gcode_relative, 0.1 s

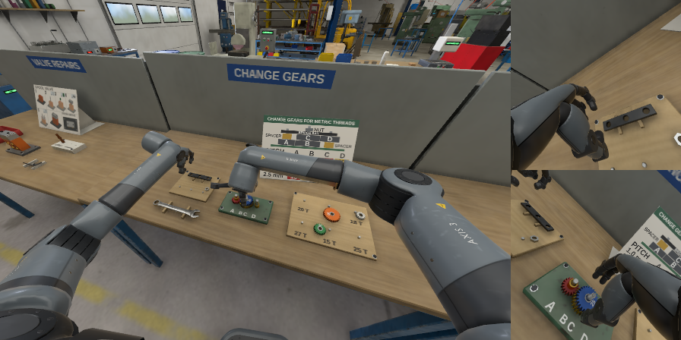R 561 101 78, 1 0 -100, 100 2 1, 64, tips 16 6 124, 27 87 125, 6 87 125, -13 40 62. L 684 396 84, -1 1 -100, -100 -8 1, 24, tips 18 -18 108, 26 -74 109, 6 -44 75, -13 -40 67. Base. Head 7 42. Camera 133 10 601, 74 9 -67, 12 -99 0

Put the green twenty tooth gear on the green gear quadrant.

T1 G91 G1 X-4.2 Y-12.2 Z10.0 A0.0 B0.0 C-0.2 S65.0
T2 G91 G1 X0.0 Y0.0 Z0.0 A0.0 B0.0 C0.0 S24.1
